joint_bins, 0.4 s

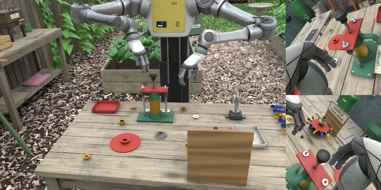R joints 77 56 -74 111 -116 54 -131, 568 -58 289, -3 7 -100, 85 53 1, 53, tips 13 16 134, 26 86 135, 7 85 135, -11 44 71. L joints 43 65 -60 131 45 -57 39, 552 179 218, 0 0 -100, -77 64 0, 69, tips 12 -8 134, 26 -93 135, 7 -93 135, -11 -43 71. Torso joints 840. Base. Camera 1781 307 754, -86 -27 -44, -26 96 -7

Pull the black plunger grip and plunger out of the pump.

142 100 122 98 139 128 102 132 128 128 128 128 128 128 128 128 128 128 128 128 128 128 128 128 128 128 128 170 128 128 128 128 128 128 128 128 128 128 128 128 128 128 128 128
